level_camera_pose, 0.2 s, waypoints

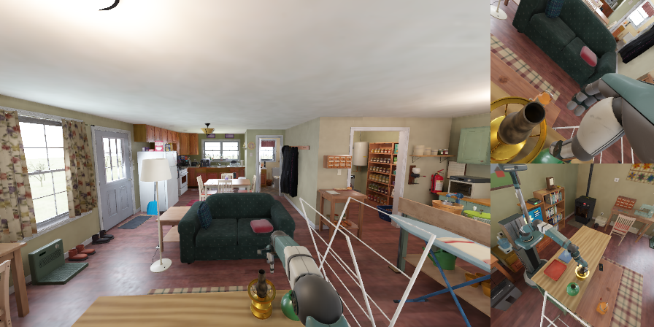R 130 607 787, 0 100 0, -2 0 100, 55, tips 15 12 124, 21 81 125, 4 82 126. Camera 851, 0 10 100, 100 0 0
R533652447500600500498500600055t500500500i500500500m500500500

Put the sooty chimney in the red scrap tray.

R523652447500600501493499600055t499500500
